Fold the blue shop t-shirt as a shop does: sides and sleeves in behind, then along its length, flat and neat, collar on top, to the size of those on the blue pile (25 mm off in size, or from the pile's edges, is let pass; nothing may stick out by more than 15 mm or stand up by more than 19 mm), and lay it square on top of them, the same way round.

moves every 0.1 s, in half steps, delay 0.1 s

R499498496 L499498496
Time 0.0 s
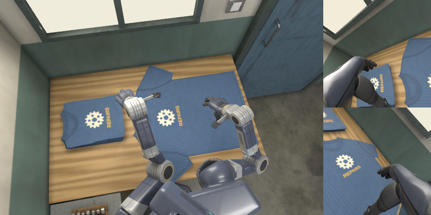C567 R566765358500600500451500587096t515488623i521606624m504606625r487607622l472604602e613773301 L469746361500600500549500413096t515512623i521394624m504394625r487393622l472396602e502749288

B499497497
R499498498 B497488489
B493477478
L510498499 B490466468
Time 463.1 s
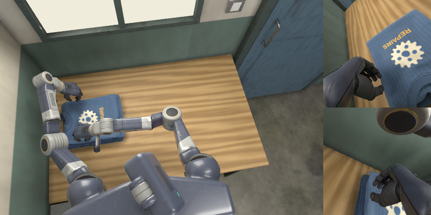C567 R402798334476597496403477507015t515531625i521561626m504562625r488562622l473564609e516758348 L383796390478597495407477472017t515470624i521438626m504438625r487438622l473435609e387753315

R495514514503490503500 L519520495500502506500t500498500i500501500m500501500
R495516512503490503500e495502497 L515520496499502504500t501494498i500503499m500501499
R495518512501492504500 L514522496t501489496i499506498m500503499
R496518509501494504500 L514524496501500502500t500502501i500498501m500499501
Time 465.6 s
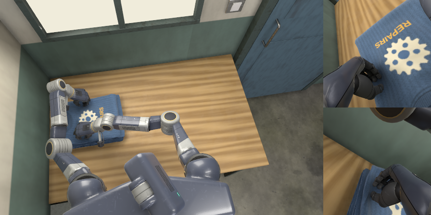C567 R398810340472596495404472496012t515533624i521560626m504561625r488561622l473564609e515764344 L389810389472596495408472473012t515467624i521440625m504440625r487439622l473437609e389761313

L501502498
R502502499
L501502498m500499501
L501504498
Li500498500
Lm500498501
R502504499t499498500 L502504499i500497501
R504504499 L504504499
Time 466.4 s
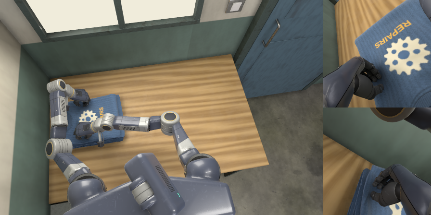C567 R398810340472596495404472496012t515534625i521560626m504561625r488561622l473564609e515764344 L390811389473596495408472472012t515467624i521440625m504440625r487439622l473437609e389761313

R506502498 L506504498i500497501
R508502500 L508504500i500496501
R513504501t499497501 L513504501
R515504502 L516504500
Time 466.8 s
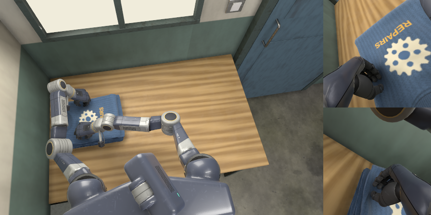C567 R399811340472596495404472496011t515535624i521560626m504561625r488561622l473564609e515764344 L390811389472596495408472472011t515467624i521441625m504440625r487439622l473437609e389762313

R517502502t499495501 L518502499i501494501m499496501
R519502501 L519502501i501493502
R519502501t499493502 L519504501
R519504501t499493502 L521504501i500493502
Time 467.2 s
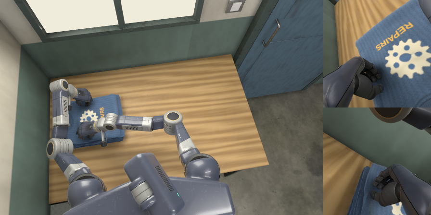C567 R402811341472596495404472496010t515536624i521560626m504561625r488561622l473564609e518765345 L393811389472596495408472472012t515467624i521441625m504440625r487439622l473437609e390762313

R519504501t499492502 L521504501
R519504501 L521502503i500492502m500496502
R519504501t499491501 L521502503i501491502
R519506501t499490501 L519504503
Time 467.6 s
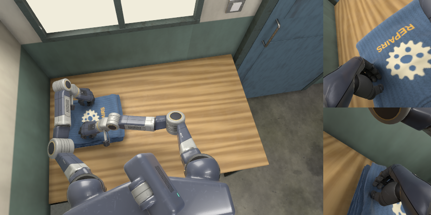C567 R405811341472596495404471496010t515535624i521560626m504561625r488561622l473564609e522766346 L396811390472596495408472472012t515467624i521441625m504440625r487439622l473437609e391763313

R521506501 L519504501
R521504501 L521504501i500491502m501496501
R519506501t499490502 L521504501
R519506501 L521504501
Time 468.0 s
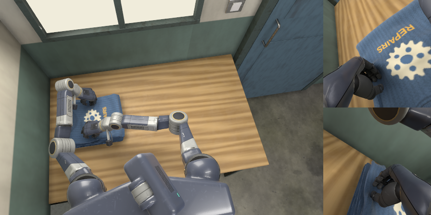C567 R408811342472596495404471496011t515534623i521560626m504561625r488561622l473564609e525767346 L399811390472596495408472472012t515467624i521440625m504439625r487439622l473437609e391764314

R519506501 L521504501i501491502m500496502
R519506501t499489503 L519504501i501491502
R516506500 L517504502
R513506501 L515504500i500491503
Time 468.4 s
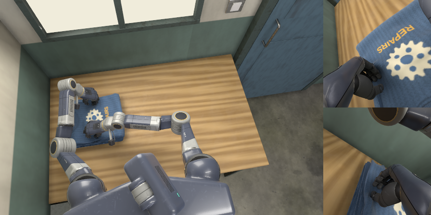C567 R411811342471596495404471496011t515534624i521560626m504561625r488561622l473564609e528768346 L402811391472596495408472472013t515467624i521440625m505439625r487439622l473437609e392764314

R510506499t499488502 L512504499m499496502
R508506500 L510504499i500491502
Rt499487502 Li501490502
hold
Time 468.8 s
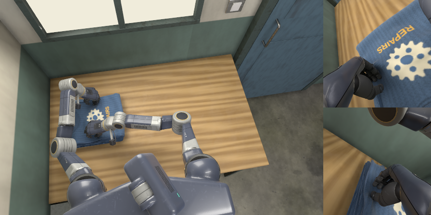C567 R412811343472596495404471496011t515534624i521560626m504561625r488561622l473564609e529768346 L403811391472596495408472472013t515467624i521440626m504439626r487439622l473437609e393764314

Li501490502m500496501
Rt498487502
hold
Rt498486502
Lm500497501
Li501490501
L506500498
L506494498
L504482499
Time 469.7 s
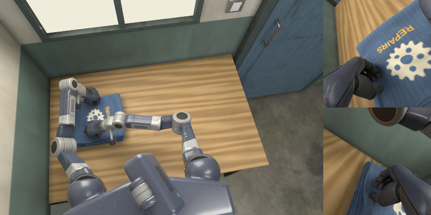C567 R412811343472596495404471496012t515533624i521560626m504561625r488561622l473564609e529768346 L403810391472596495408472472015t515467624i521437625m504438626r487439622l473437609e393764315

L502472499
Rt498486502 L501464498i500498501m500501500
L499462498i499505500m500503499
L493466498i499508499
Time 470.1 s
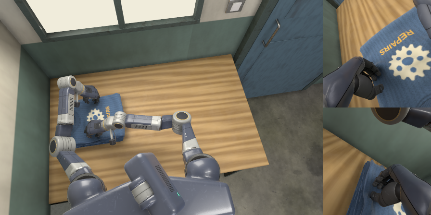C567 R412811343472596495404471496012t515533624i521560626m504561625r488561622l473564609e529768346 L404804391472596495408472473019t515467624i522430627m504437626r487439622l473437609e392762315

R506508498 L489472497499500498500i499507498
L483476496i500504499
L476478494499500498500
L469478493499500496500
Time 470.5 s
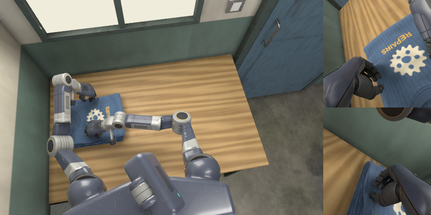C567 R412811343472596495404471496013t515533624i521560626m504561625r488561622l473564609e529768346 L400799390473596495408473473014t515467624i521438625m504439625r487439622l473437609e391759315

L463480493
L456482491501500498500
L452486490501500498500
L446488489
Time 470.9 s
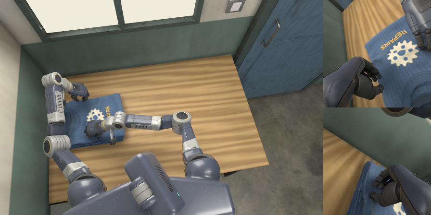C567 R412811343472596495404471496013t515533624i521560626m504561625r488561622l473564609e529768346 L391795389476597495407476472014t515467624i521439626m504439625r487439622l473437609e388756315

L443490488499500498500
L450492490
Rt498486501 L461496492
L474496494500502500500
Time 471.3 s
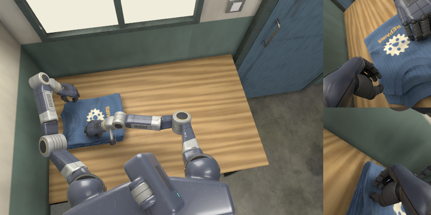C567 R412811343472596495404471496013t515533624i521560626m504561625r488561622l473564609e529768346 L379793387478597495407477473014t515467624i521439626m504439625r487439622l473437609e386752314

L484498496
Rt498487502 L495498497
Rt500498501i500497499m500499500r500494500l500493500
Rt501508498i500494498m500497499
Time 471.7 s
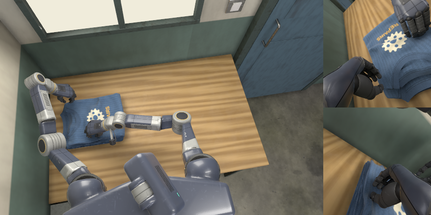C567 R412811343472596495404471496014t515532624i521560626m504561625r488561622l473563609e529768346 L375793386478597495406478473014t515467624i521439626m504439625r487439622l473437609e386750315

Rt501514496i499491497m500496498
Rr500497499
Rt500505498i500497499l500499500
Rt500499500i500499500m500499500l500499500 L501500498
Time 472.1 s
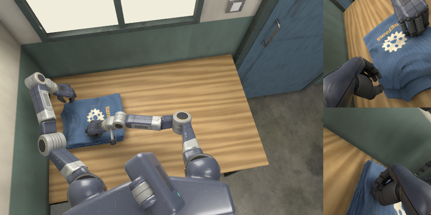C567 R412812343472596495404472496000t516543621i520553623m504558624r488556622l473557609e529769346 L376793386478597495406477473014t515467624i521439626m504439625r487439622l473437609e386750315

Rt500496502i500500501m500500501r500498500
R503500497t500495502i500501501m500501501l500499500
Rt500495502r500497500l500499500 L502498499
Rm500500501l500498500
Rt500495502
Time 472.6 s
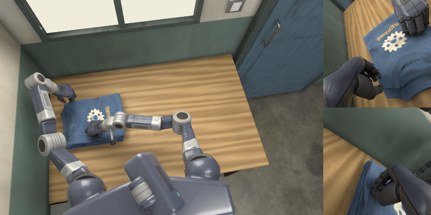C567 R412812343472596495404472496001t516540622i521554624m504558624r487555622l473555609e529769346 L375793387478597495406477473014t515467624i521439626m504439625r487439622l473437609e386750315

R503498497t500494502i500501501 L503498495
R503492497r500498499
R503482497r500498499 L504498491
R504468499t500497501r500498500l500499500 L505496488
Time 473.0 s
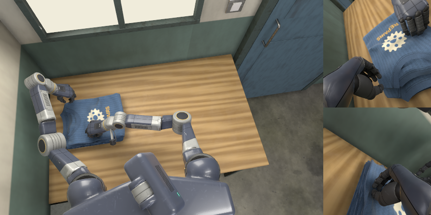C567 R412810343472596495404472496004t516537623i521555625m504557625r487553622l473554609e529768347 L375793386478597495406477473014t515467624i521439626m504439625r487439622l473437609e385750314

R502460499 L504494484
R501460498499502498500r500499500 L505494480e487506481
R507468496499502496500t500498500i500506500m500503500r500508499l500507500 L507494478502498499500e482510480
R515474494500504494500 L505494478e487512483
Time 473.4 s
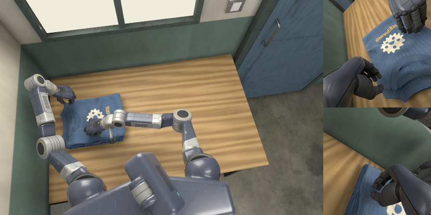C567 R413803343473596495404473497007t515535624i521555625m504558625r487551622l473553609e529764349 L376793383478597496406477473014t515467624i521439626m504439625r487439622l473437609e382753310

R525480493500506494500m500503500r500509500 L505494480e495512487
R535484493500508494500l500505500 L507494480
R545486490500506492500e527486509 L505492480
R553486488500506492500e535486509 L505492480
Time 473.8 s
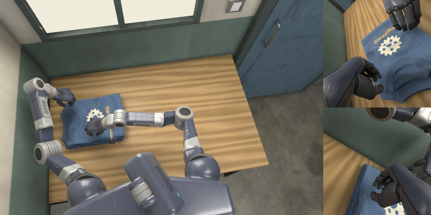C567 R417799342477597496403477501013t515533624i521561625m504561625r487561621l473561609e532762350 L377792379478597496407478472014t515467624i521439626m504439625r487439622l473437609e381755307

R561488486500506492500e543492507 L505494480
R568492484500506492500e550498503 L505494480
R569494486500506494500e551500499 L505494480
R563494488498504494500 L504494483
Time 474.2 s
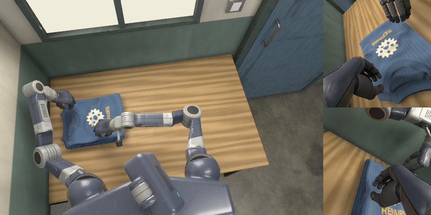C567 R430797339483598497402483505013t516533624i521561625m504561625r487561621l473563609e542760352 L377791375478597496406478472014t515467624i521439626m504439625r487439622l473437609e379758304

R550498487498504494500 L505496486
R535500491
R519500495 L501498496
R508498498499500498500
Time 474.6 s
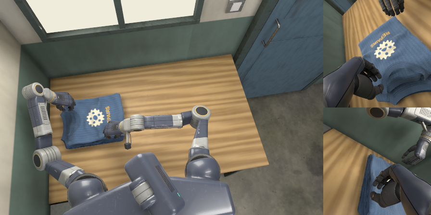C567 R441796337486599498401486509013t516533624i521561625m504561625r487561621l473563609e551761351 L378790373478597496407478472014t515467624i521439626m504439625r487439622l473437609e379759302

hold
hold
hold
R498500499t499491500i500509500m500509500r500509500l499509500 L504498499t500509500i500492500m500492500r500491500l500492500
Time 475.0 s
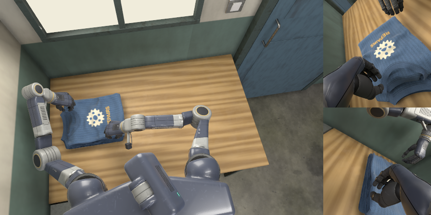C567 R442796337487599497401487509013t516533624i521561625m504561625r487561621l473563609e551761351 L377790373478597496406478472014t515467624i521439626m504439625r487439622l473437609e379759301

R494500500t499482500i500517500m500517500r500517500l500513501 L504498501t500517500i500483500m500483500r500487500l500488501
R485498500500498500500t500477500i500522500m500522500r500522500l499522500 L504500507502498499500t500523500i500478500m500477500r500482500l500481500
R475498500500496500500m500516500l500516500 L503502512501498498500m500484500l500485500
R465498501502496499500r500509500 L504502514501498498500r500488500l501491499
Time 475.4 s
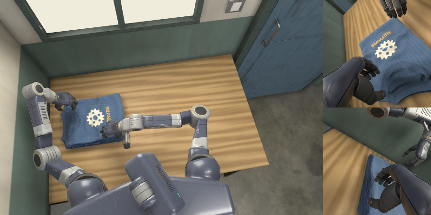C567 R439796337487599497401487508051t515514624i521580626m504580625r487581622l472582610e549760351 L378790374479598496407478471051t515486624i521420626m504419626r487423622l472421610e379759302

R459498500502496501500t500497500l500503500 L505502517501496498500i500497500l500494499
R452500500501494502500l500501500e454488506 L503506520501496498500m500499500
R449500501500494500500 L503508520501496498500
R447500501502494499500 L506508521501496496500
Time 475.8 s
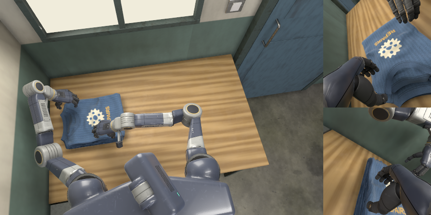C567 R429797338487599497401487503062t515508624i521585626m504585625r487586622l472588610e540759352 L378792378481598496407481469062t515492624i521415626m504415625r487414622l472412609e380758305

R447500501502494501500 L506508521501496496500
R449500501502494501500 L505508519503496497500
R451498502502494501500 L504510515503496497500
R453498502501494502500 L504512514503496495500
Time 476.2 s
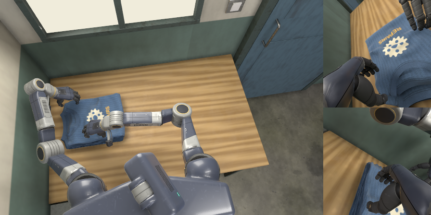C567 R417797339488599498401488499062t515508624i521585626m504585625r487586622l472588609e528757352 L379794383484599497407484466062t515492624i521415626m504415625r487414622l472412609e382757308

R452500500501494502500e452490490 L504512514503496495500
R454502499502494499500 L505514511501494498500
R459502500502494499500 L504514507501494498500
R461500500502494501500 L503514505501496496500
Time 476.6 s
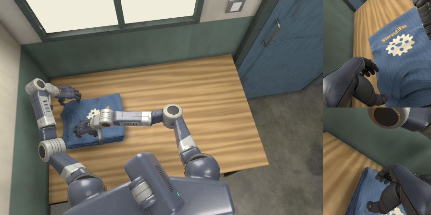C567 R405797339488599498401488493062t515508624i521585626m504585625r487586622l472588609e515754348 L379798386488599498408488462062t515492624i521415626m504415625r487414622l472412609e384757310

R461500500502494501500 L503514503501498496500
R463502499502494501500 L502514501501498498500
R465504499500494500500 L502516501501498498500
R467512498500494500500 L504518501
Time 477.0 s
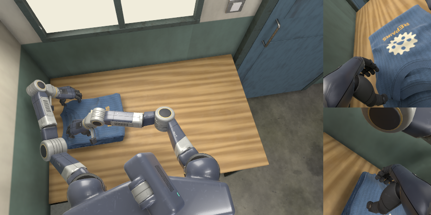C567 R397798339488599498401488489062t515508624i521585626m504585625r487586622l472588609e508754346 L379801388491600498409491460062t515492624i521415626m504415625r487414622l472412609e385757311

R468520498501496498500 L504520499501498498500
R475528498501498498500 L504520499
R481532497502498499500 L503516497
R485528498502498499500 L503512497
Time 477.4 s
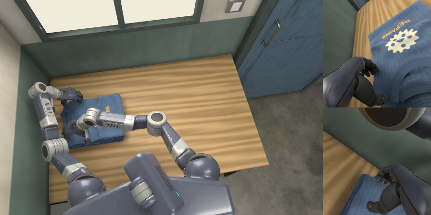C567 R391803339490599498402490486062t515508624i521585626m504585625r487586622l472588609e499754340 L380806388492600499409492459062t515492624i521415626m504415625r487414622l472412609e386759311

R489520499501498498500 L502508499502500499500
R496514499 L502504499
R498508499 L503502497
hold
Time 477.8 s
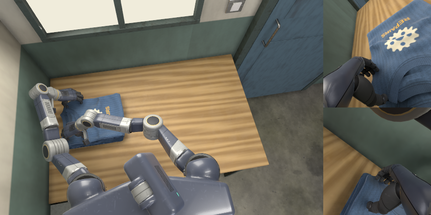C567 R388808339492600498402491484062t515508624i521585626m504585625r487586622l472588609e495755336 L379808388493600499409493459062t515492624i521415626m504415625r487414622l472412609e386760311

hold
R503498497
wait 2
R504500499 L501502498
R504502499 L501506498
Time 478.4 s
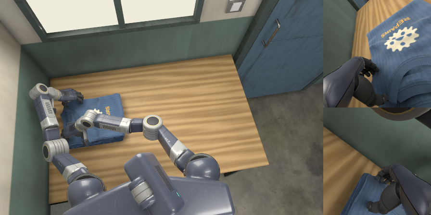C567 R388808339491600498402491484062t515508624i521585626m504585625r487586622l472588609e494756336 L379808388493600499409493459062t515492624i521415626m504415625r487414622l472412609e386760311

R501502498 L503506497
R501502498 L503506497
R503502497 L503506497
R503502497 L504506499
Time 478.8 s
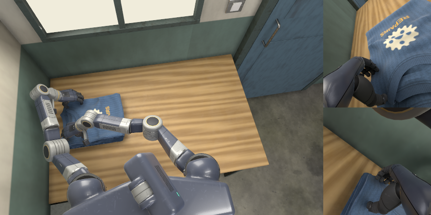C567 R388809339491600498402491484062t515508624i521585626m504585625r487586622l472588609e494756335 L379810388493600499409493459062t515492624i521415626m504415625r487414622l472412609e387761311

R504502499 L504506499
R502502499
R502502499 L501504498
R501502498 L501504498
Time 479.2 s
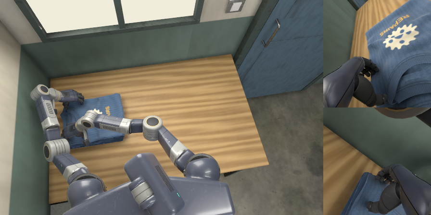C567 R388810339491600498402491484062t515508624i521585626m504585625r487586622l472588609e494756335 L380811388493600499409493459062t515492624i521415626m504415625r487414622l472412609e387761311

R503504497 Lm500499500
L501504498498500501500
R502502499 Li500499499m500498500
R502504499
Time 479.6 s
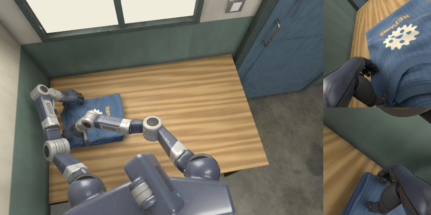C567 R388810339491600498402491484061t515508624i521585626m504585625r487586622l472588609e494757335 L380811388493600499409494459061t515492624i521415626m504415625r487414622l472412609e387761311

L501504498
Rt500500501
R504504499 L503504497
Li500499501m500498501
R504506499 L501504498
L501506498
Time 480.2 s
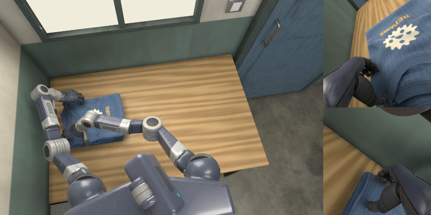C567 R388811339492600499402491484061t515509625i521585626m504585625r487586622l472588609e494757335 L380811388493600499409494459062t515492624i521415625m504415625r487414622l472412609e387760312

Rt500501500i500498500m500499500r500494500l500494500 Li500498500m500497501
Rt501506500i500496500m500498500
Rt501511499i500494500m500496500
Rt501510499r500497500l500498499
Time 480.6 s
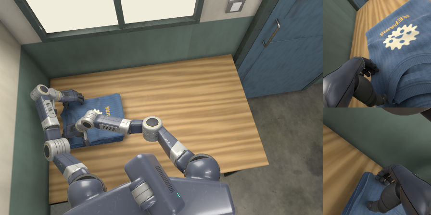C567 R388811339492600499402492484058t515510625i521582626m504584625r487581622l473582610e494757335 L380811388493600499409494459062t515492624i521415625m504415625r487414622l472412609e387760312

Rt500507500i500496500m500496500r500496500l500497500
Rt500505500i500497500m500496500r500494500l500495500
Rt500504500r500495500l500495500 Lt500498500i500500501m500499500r500501500l500501500
Rt501515498i500493499m500494499r500496500l500496500 Lt500494500i500505500m500504500r500505500l500505500
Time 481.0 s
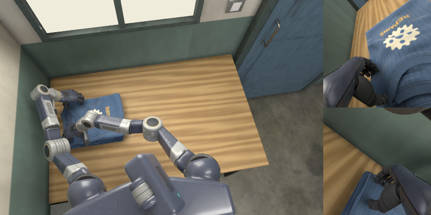C567 R388811339492600499402492484049t515513625i521577626m504579625r487576622l473578609e494757335 L380811388493600499409494459062t515492624i521415625m504415625r487414622l472412609e387760312

Rt502529494i500486497m500491498r500497500l500497500 L501508498m500505500l500505500
Rt503539488i500480495m500488497r500497500l500497500 Lt500495500m500505500r500505500l500505500
R499504496t503533488i500482496m500488498r500494500l500495500 Lt500496500i500505500m500505500r500505500l500505500
Ri500486496m500490498r500492500l500493500 Lt500496500i500505500m500505500r500505500l500505500
